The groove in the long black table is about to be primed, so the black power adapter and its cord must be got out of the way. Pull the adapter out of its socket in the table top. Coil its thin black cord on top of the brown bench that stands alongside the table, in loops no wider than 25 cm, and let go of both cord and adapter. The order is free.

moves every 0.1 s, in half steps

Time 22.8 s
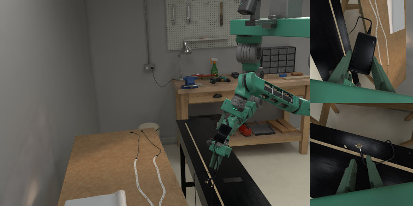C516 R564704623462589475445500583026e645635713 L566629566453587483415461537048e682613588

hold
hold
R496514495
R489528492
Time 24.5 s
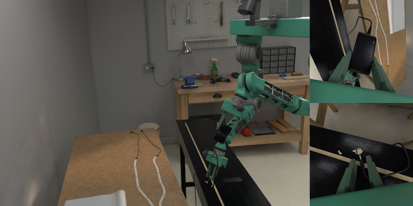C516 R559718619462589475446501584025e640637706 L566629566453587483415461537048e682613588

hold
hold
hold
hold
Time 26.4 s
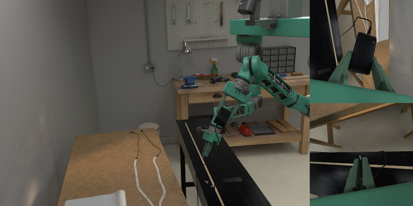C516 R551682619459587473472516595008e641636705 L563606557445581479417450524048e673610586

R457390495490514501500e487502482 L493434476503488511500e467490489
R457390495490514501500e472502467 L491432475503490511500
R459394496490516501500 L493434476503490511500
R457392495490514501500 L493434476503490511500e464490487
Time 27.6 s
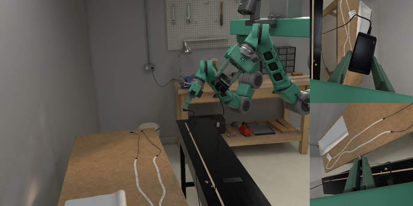C516 R525615616448578467501540592008e613630679 L559565543433568471428430502048e652599578

R459390496487512502500 L493434476505490512500
R459392496487512502500 L493434476503492511500
R459392496488514501500 L493434476502492513500
R459390496487514500500 L492434477504492514500
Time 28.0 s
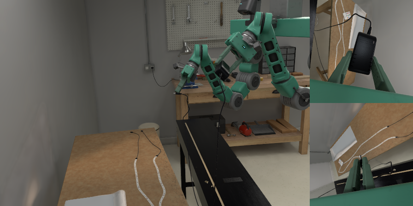C516 R518595616444575465507547588008e599620671 L558553538430564469433426496048e647592574

R459392496486512501500 L492436477505492512500
R459394496487512502500e437436469 L492434477505492512500
R459392496487512502500 L488434475504492514500
R459388496487512500500 L482434474502492513500
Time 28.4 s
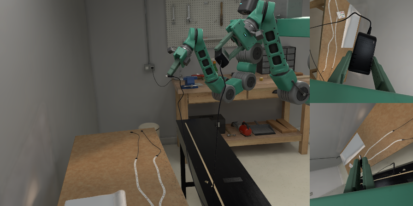C516 R508570615440571463516555582008e586606664 L555538533426558467442420489048e642585570

R461390497487512500500 L478438477503492511500
R459392496486512501500 L473440479503492511500
R457392495486512501500 L467444477503494511500
R454394496486512501500 L460448478503494511500
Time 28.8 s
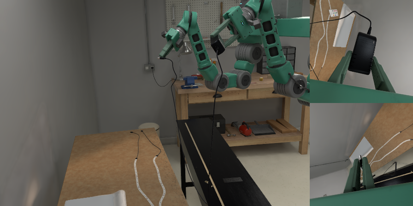C516 R501550614438568462522562575008e576588660 L551527529424555465447416484048e636576567

R450396496486512501500 L459450480504494509500
R441402495486510501500 L461456484504496509500
R432406495487510500500 L468464487502496508500
R429414496487510500500 L481482492
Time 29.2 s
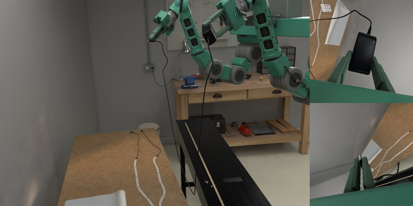C516 R488527613435565460529569566008e568569659 L542517524422551463454414479048e631569565

R431422497488508501500
R445442497490506501500 L500500500
R461458497495506502500
R479482498
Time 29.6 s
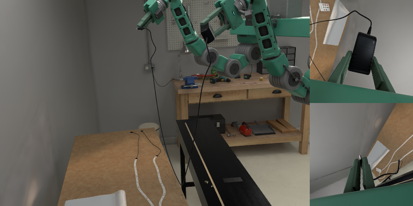C516 R476514613433562460532573560008e563555660 L541516524422550463455413479048e631568565

R492494498499500502500
hold
hold
hold
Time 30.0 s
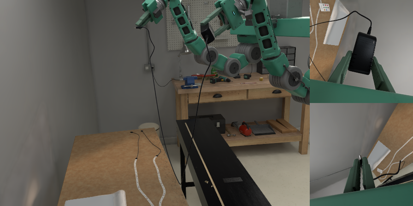C516 R475513612433562459532574559008e563554660 L541516524422550463455413479048e631568565

hold
B501500499
B506497497
B513493492
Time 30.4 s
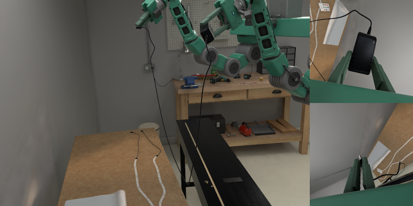C516 R474513613433562460532574559008e562554660 L540516524422550463454413479048e630568565

B522489486
B531484480
R498498499 B539480476
B546476472
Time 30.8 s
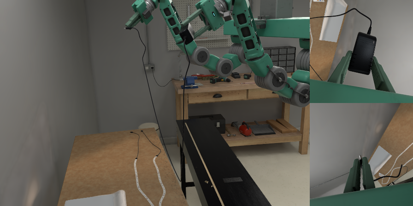C516 R460513623430562463535574558008e550554665 L520516531420550468453413482048e612568566

B551474468
B556471465
B559469463
B562467461
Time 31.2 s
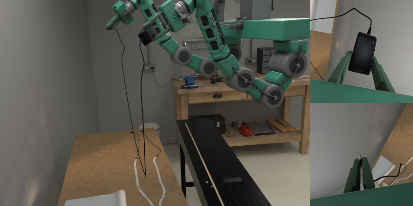C516 R433513642427562470541574554008e527554676 L484516545417550476452413486048e579568571

B562467460
B562467460
B562467461
B560468462
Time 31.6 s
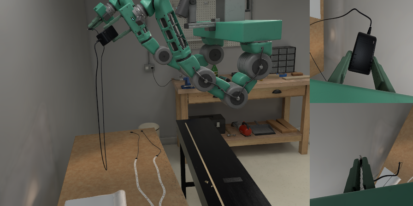C516 R405513669424562479547574549008e502554691 L444516566415550485451413492048e542568581

B556470465
B551473467
B546476471
B539480476
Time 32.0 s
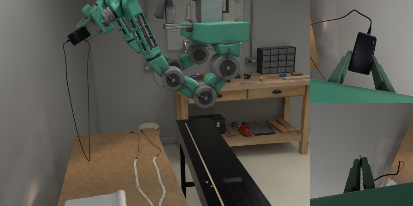C516 R384513694422562486551574544008e483554706 L413516588414550494450413497048e512568593

B531484480
B523489485
B514493491
hold
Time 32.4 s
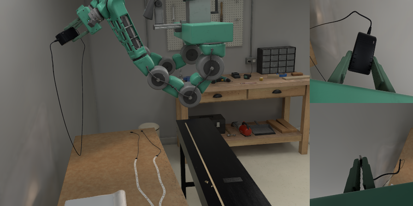C516 R375513706422562490553574542008e475554714 L399516599413550498450413499048e498568600

hold
hold
hold
hold
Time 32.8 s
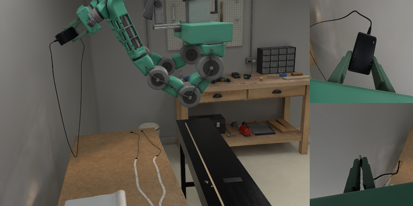C516 R375513706422562490553574542008e475554714 L399516599413550498450413499048e498568600

hold
hold
hold
hold
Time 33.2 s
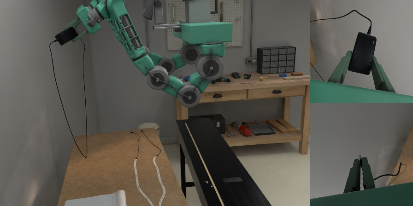C516 R375513706422562490553574542008e475554714 L399516599413550498450413499048e498568600

hold
hold
R514514497494504498500 L516516499500500498500
R530532496486510495500 L534534501500502496500
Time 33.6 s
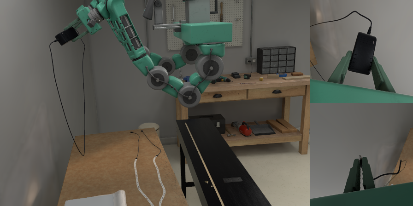C516 R376514706422562490554574540008e475555714 L400517599414550498450414499048e499569600

R547554492479516490500 L550552502501502492500
R557562490473520488500 L558558501499502490500
R565568489469522486500 L562564501499502490500
R567572489469524486500 L564568501501502490500
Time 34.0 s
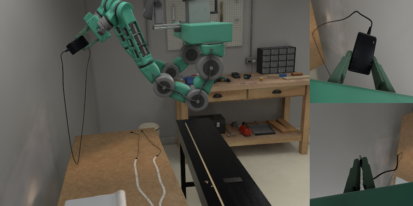C516 R387526704425565489563575519008e480567713 L412528599416555499445416500048e506579599

R568574483471524486500 L564568503501502488500
R568576477471524486500 L564566501501502488500
R569580465471524486500 L564564501499502490500
R568584455471522484500 L560562501499502490500
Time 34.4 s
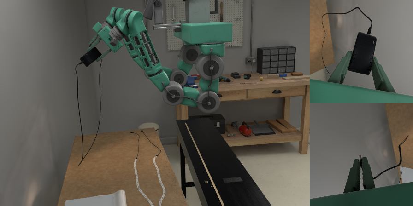C516 R401541700429569487570571491008e490581712 L425542599420561501439420501048e516589599

R566584445471520484500 L548550502501502492500
R563582437471520486500 L536538501500502494500
R556580430473520486500 L518520499
R548578424473520484500e548552476 L506506500500500498500
